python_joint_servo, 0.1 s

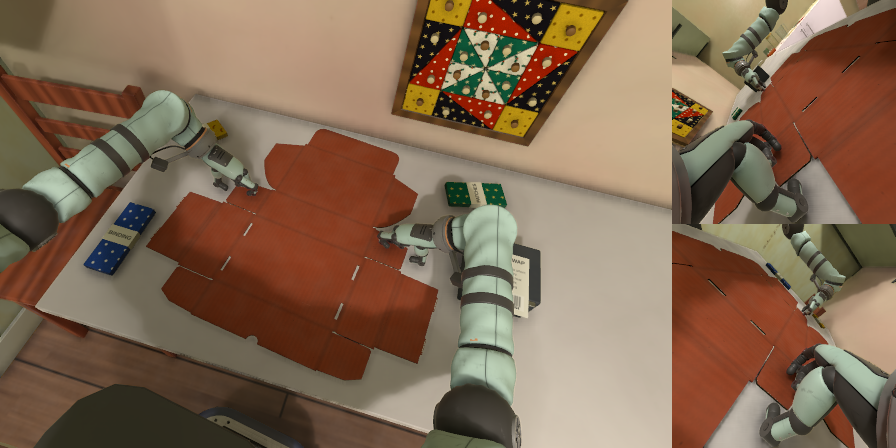R joints 52 27 -16 52 107 -99 -47, 578 -179 2, 1 11 -99, 8 99 11, 28, tips 13 11 91, 13 67 91, 5 37 62. L joints 51 30 -21 54 111 -95 -47, 576 182 3, 1 -10 -99, -9 99 -10, 28, tips 13 -11 91, 13 -68 91, 5 -37 62. Torso joints 255. Base. Camera 189 -165 659, 52 16 -84, 39 -92 6
right.servo_j([0.900, 0.466, -0.279, 0.914, 1.871, -1.726, -0.828])
right.gripper.move(0.028)
right.move_thumb(0.013, 0.011, 0.091)
right.move_index(0.013, 0.067, 0.091)
right.move_middle(0.005, 0.037, 0.062)
left.servo_j([0.898, 0.521, -0.374, 0.946, 1.934, -1.660, -0.825])
left.gripper.move(0.028)
left.move_thumb(0.013, -0.011, 0.091)
left.move_index(0.013, -0.068, 0.091)
left.move_middle(0.005, -0.037, 0.062)
torso.move(0.255)
base.move(0.000, 0.000, 0.000)

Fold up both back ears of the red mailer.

right.servo_j([0.902, 0.460, -0.278, 0.893, 1.863, -1.717, -0.849])
right.gripper.move(0.029)
right.move_index(0.014, 0.068, 0.092)
right.move_middle(0.005, 0.037, 0.061)
left.servo_j([0.900, 0.513, -0.373, 0.923, 1.926, -1.652, -0.845])
left.move_thumb(0.013, -0.011, 0.090)
left.move_index(0.013, -0.067, 0.091)
